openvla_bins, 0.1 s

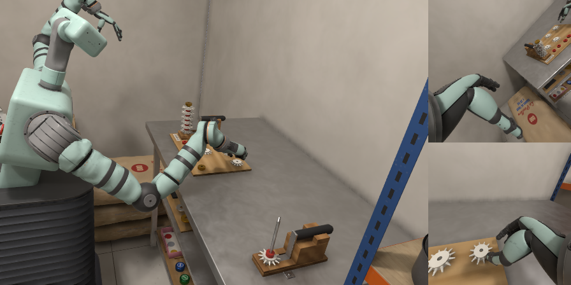R 87 53 1213, 7 43 90, 96 21 -17, 19, tips 12 17 105, 13 62 106, 6 36 62. L -470 -464 1422, -12 90 43, -92 7 -39, 81, tips 13 10 103, 18 -89 104, 3 -89 105. Base. Camera 619, 11 -90 -43

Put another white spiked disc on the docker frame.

128 128 128 128 128 128 62 128 128 128 128 128 128 128 128 128 128 128 128 128 128 128 255 128 128 128 128 128 128 128 128 128 128 128 128
